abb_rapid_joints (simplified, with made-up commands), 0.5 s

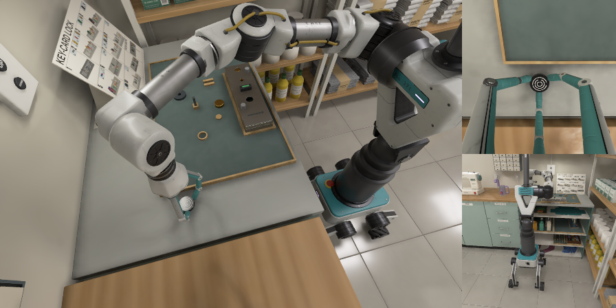R joints 118 3 -108 45 -67 89 70, 717 62 876, 0 0 -100, -86 50 0, 38, tips 0 -25 199, 24 13 199, -21 12 199. Torso joints 187. Base. Camera 609 313 1466, -7 -53 -84, -97 24 -7
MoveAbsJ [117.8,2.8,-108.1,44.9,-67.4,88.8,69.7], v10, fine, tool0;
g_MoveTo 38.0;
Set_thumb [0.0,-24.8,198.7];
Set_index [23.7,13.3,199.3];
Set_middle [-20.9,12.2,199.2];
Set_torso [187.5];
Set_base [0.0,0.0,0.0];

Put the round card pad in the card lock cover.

MoveAbsJ [119.1,2.5,-107.6,43.8,-66.9,90.6,69.1], v50, fine, tool0;
g_MoveTo 23.1;
Set_thumb [0.0,-14.8,195.9];
Set_index [9.3,4.9,194.9];
Set_middle [-6.9,4.2,195.3];
